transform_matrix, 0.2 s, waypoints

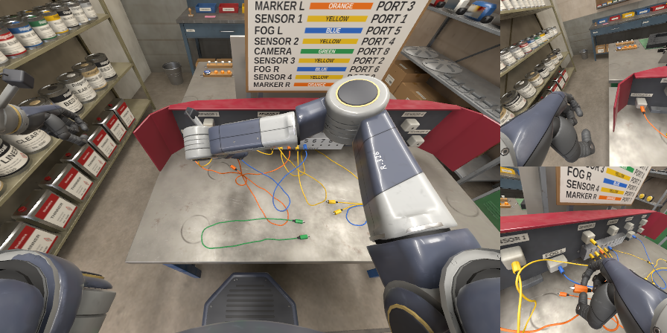R 524 73 981, 32 23 -92, 58 -82 -1, 2, tips 16 34 106, 22 57 108, 7 45 62, -10 44 56, -22 42 51. L 473 447 1104, 19 -33 -93, -87 -50 0, 15, tips 18 -26 106, 17 -69 107, 6 -44 74, -10 -41 66, -22 -40 59. Base. Head 0 52. Camera 109 2 1435, 61 0 -79, 0 -100 0
right matrix: 0.751 0.577 0.323 0.524 0.527 -0.817 0.234 0.073 0.398 -0.005 -0.917 0.981; gripper: 0.002; thumb: 0.016 0.034 0.106; index: 0.022 0.057 0.108; middle: 0.007 0.045 0.062; ring: -0.010 0.044 0.056; little: -0.022 0.042 0.051
left matrix: 0.463 -0.866 0.188 0.473 -0.802 -0.500 -0.326 0.447 0.377 0.000 -0.926 1.104; gripper: 0.015; thumb: 0.018 -0.026 0.106; index: 0.017 -0.069 0.107; middle: 0.006 -0.044 0.074; ring: -0.010 -0.041 0.066; little: -0.022 -0.040 0.059
base: 0.000 0.000 0.000
head: -0.002 0.908

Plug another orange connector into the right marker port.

right matrix: 0.646 0.677 0.353 0.498 0.579 -0.736 0.351 0.047 0.497 -0.022 -0.868 1.088; gripper: 0.000; thumb: 0.020 0.053 0.095; index: 0.023 0.037 0.096; ring: -0.010 0.044 0.055; little: -0.021 0.041 0.051
left matrix: 0.472 -0.861 0.190 0.473 -0.797 -0.508 -0.327 0.447 0.378 0.003 -0.926 1.104; index: 0.017 -0.069 0.108; middle: 0.006 -0.044 0.073; little: -0.021 -0.040 0.059
base: 0.000 0.000 0.001
head: -0.005 0.907
